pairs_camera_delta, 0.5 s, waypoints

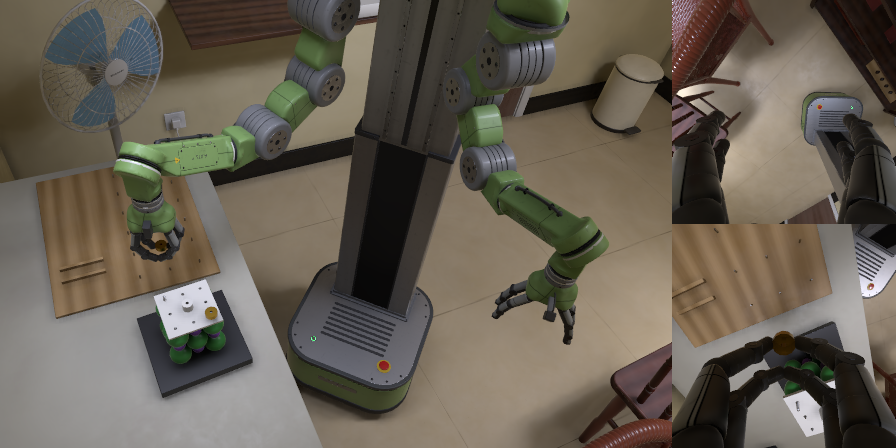R -379 58 1258, -8 66 74, 99 1 10, 20, tips 18 -17 146, 18 18 146, -18 5 142, -18 -6 142. L 413 200 1226, -8 67 74, -93 -32 19, 126, tips 18 74 147, 18 -74 147, -18 -74 147, -18 74 147. Base. Camera 1993, 8 -67 -74

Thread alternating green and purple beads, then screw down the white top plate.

R: position x=+25 y=+78 z=-76 rotation rx=+0.5 ry=-6.5 rz=-7.5 grip=-15 thumb thumb_x=+0 thumb_y=+16 thumb_z=-7 index index_x=+0 index_y=-23 index_z=-10 middle middle_x=+0 middle_y=-8 middle_z=-4 ring ring_x=+0 ring_y=+9 ring_z=-4 | L: position x=+0 y=+0 z=+0 rotation rx=+0.0 ry=-0.1 rz=+0.1 | base forward=+0 left=+0 turn_left=+0.0
